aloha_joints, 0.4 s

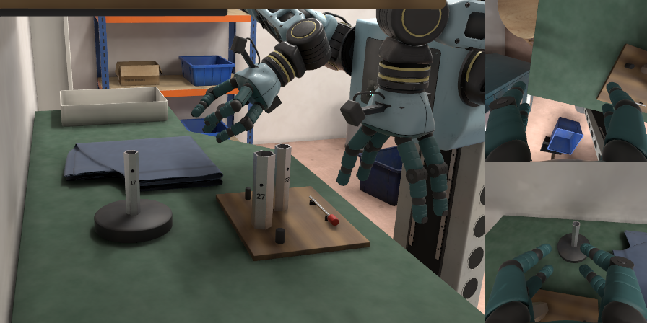R joints 121 12 -109 103 -120 80 16, 558 1 181, 82 -11 -56, -14 -99 -1, 40, tips 19 -29 131, 19 28 131, -19 28 131, -19 -28 131. L joints 125 59 -113 91 -72 98 -60, 486 335 165, 0 0 -100, 0 -100 0, 112, tips 19 66 131, 19 -66 131, -19 -66 131, -19 66 131. Torso joints 562. Camera 1014 790 436, -52 -79 -33, -84 54 3
[2.188, 1.031, -1.966, 1.585, -1.262, 1.711, -1.056, 1.00, 0.019, 0.066, 0.131, 0.019, -0.066, 0.131, -0.019, -0.066, 0.131, -0.019, 0.066, 0.131, 2.112, 0.202, -1.910, 1.806, -2.086, 1.398, 0.271, 0.36, 0.019, -0.029, 0.131, 0.019, 0.028, 0.131, -0.019, 0.028, 0.131, -0.019, -0.028, 0.131, 0.562]

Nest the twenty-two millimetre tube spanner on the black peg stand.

[2.187, 1.031, -1.966, 1.586, -1.263, 1.710, -1.055, 1.00, 0.019, 0.066, 0.131, 0.019, -0.066, 0.131, -0.019, -0.066, 0.131, -0.019, 0.066, 0.131, 2.201, 0.113, -1.845, 2.171, -2.172, 1.608, 0.563, 0.36, 0.019, -0.029, 0.131, 0.019, 0.028, 0.131, -0.019, 0.028, 0.131, -0.019, -0.028, 0.131, 0.562]
